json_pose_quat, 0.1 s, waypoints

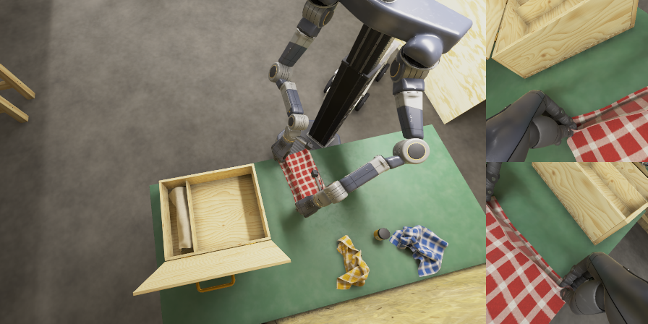R 484 46 882, -20 13 -97, 96 -15 -22, 0, tips 16 48 121, 21 57 126, 3 54 124, -12 47 120, -28 52 109. L 594 262 883, -25 -2 -97, -91 35 22, 0, tips 13 -48 124, 22 -52 126, 4 -53 127, -12 -43 120, -28 -49 109. Base. Camera 986 274 2060, -27 -28 -92, -71 70 0
{"right": {"position": [0.484, 0.046, 0.882], "rotation": [0.118, -0.758, -0.641, 0.035], "gripper": 0.000, "thumb": [0.016, 0.048, 0.121], "index": [0.021, 0.057, 0.126], "middle": [0.003, 0.054, 0.124], "ring": [-0.012, 0.047, 0.120], "little": [-0.028, 0.052, 0.109]}, "left": {"position": [0.594, 0.262, 0.883], "rotation": [0.108, 0.568, -0.813, -0.063], "gripper": 0.000, "thumb": [0.013, -0.048, 0.124], "index": [0.022, -0.052, 0.126], "middle": [0.004, -0.053, 0.127], "ring": [-0.012, -0.043, 0.120], "little": [-0.028, -0.049, 0.109]}, "base": [0.000, 0.000, 0.000]}

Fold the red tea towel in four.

{"right": {"position": [0.470, 0.058, 0.882], "rotation": [0.121, -0.763, -0.634, 0.034], "thumb": [0.019, 0.073, 0.107], "index": [0.020, 0.038, 0.117], "middle": [0.004, 0.047, 0.120]}, "left": {"position": [0.578, 0.274, 0.883], "rotation": [0.105, 0.558, -0.821, -0.063], "thumb": [0.019, -0.082, 0.106], "index": [0.018, -0.028, 0.115], "middle": [0.005, -0.040, 0.120], "little": [-0.028, -0.050, 0.109]}, "base": [0.011, -0.007, -0.008]}
